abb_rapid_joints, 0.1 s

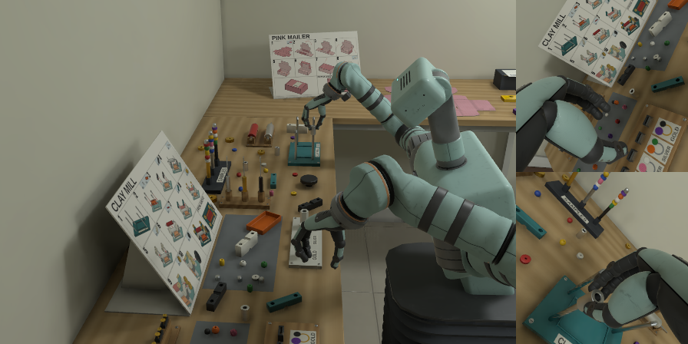R joints 3 73 57 103 120 -117 40, 413 -552 134, 3 3 -100, 100 -1 3, 10, tips 13 28 104, 20 50 105, 5 51 105. L joints 95 130 -50 123 149 -80 23, 398 356 228, 0 0 -100, -91 42 0, 40, tips 13 -13 105, 20 -65 106, 5 -66 105. Torso joints 125. Base. Camera 416 1170 783, 10 -90 -43, -100 -10 -2
T_ROB_R: MoveAbsJ [2.7,72.7,57.3,103.2,120.1,-117.0,39.6], vmax, fine, tool0;
T_ROB_R: g_MoveTo 10.1;
T_ROB_R: Set_thumb [12.7,27.8,103.9];
T_ROB_R: Set_index [20.3,50.3,105.3];
T_ROB_R: Set_middle [5.2,50.6,104.6];
T_ROB_L: MoveAbsJ [94.5,129.7,-50.5,122.7,148.7,-79.8,23.2], vmax, fine, tool0;
T_ROB_L: g_MoveTo 39.7;
T_ROB_L: Set_thumb [12.9,-13.3,104.5];
T_ROB_L: Set_index [19.8,-65.5,105.6];
T_ROB_L: Set_middle [5.3,-65.8,105.3];
Set_torso [125.3];
Set_base [0.0,0.0,0.0];

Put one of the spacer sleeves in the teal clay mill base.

T_ROB_R: MoveAbsJ [3.0,70.1,55.6,100.2,122.0,-115.6,37.6], vmax, fine, tool0;
T_ROB_R: g_MoveTo 0.0;
T_ROB_R: Set_thumb [14.6,44.2,97.8];
T_ROB_R: Set_index [18.3,40.6,101.5];
T_ROB_R: Set_middle [5.3,43.2,101.4];
T_ROB_L: MoveAbsJ [94.5,129.7,-50.4,122.7,148.7,-79.9,23.3], vmax, fine, tool0;
T_ROB_L: g_MoveTo 40.2;
T_ROB_L: Set_thumb [12.9,-12.2,104.6];
T_ROB_L: Set_index [19.8,-65.7,105.6];
T_ROB_L: Set_middle [5.3,-66.0,105.3];
Set_base [0.1,-0.1,0.0];
